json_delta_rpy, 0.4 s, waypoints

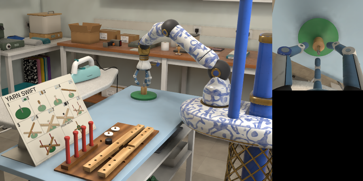R 578 -209 875, -2 -1 -100, -10 99 -1, 55, tips 0 -36 147, 31 18 147, -31 18 146. Base. Camera -321 1633 1465, 44 -85 -30, -89 -46 2

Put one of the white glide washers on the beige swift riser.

{"arm": {"position": {"x": -12.9, "y": 57.1, "z": 52.6}, "rotation": {"roll": 0.2, "pitch": -0.1, "yaw": 2.1}, "thumb": {"thumb_x": 0.0, "thumb_y": 0.5, "thumb_z": 0.0}, "index": {"index_x": -0.1, "index_y": -0.2, "index_z": 0.0}, "middle": {"middle_x": 0.0, "middle_y": -0.1, "middle_z": -0.1}}}
